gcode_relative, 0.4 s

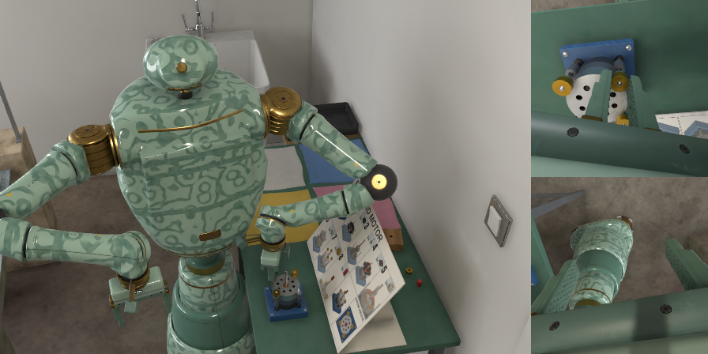R 354 -208 275, 0 1 -100, 1 -100 -1, 98. L 203 156 107, -1 -1 -100, -87 48 1, 19. Base. Camera 1215 -180 1335, -74 23 -63, 32 95 -2

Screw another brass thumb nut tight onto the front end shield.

T2 G91 G1 X0.4 Y0.0 Z-1.0 A0.1 B-0.3 C-31.7 S12.1
